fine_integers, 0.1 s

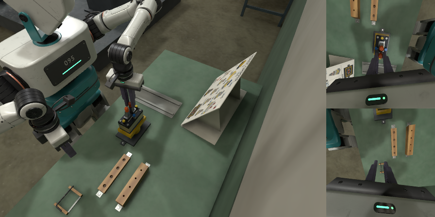R 345 -249 229, 0 0 -100, 97 -26 0, 24. L 385 43 203, 0 0 -100, -96 -27 0, 16. Base. Camera 781 -351 882, -31 52 -80, 86 52 1
34525,-24924,22856,24913,19129,24,2379,38542,4349,20293,-24969,18993,16,1578,0,0,0

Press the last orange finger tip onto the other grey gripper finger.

34564,-24922,22835,24916,19132,16,2379,38535,4446,19293,-24964,18996,66,815,-11,-11,-4
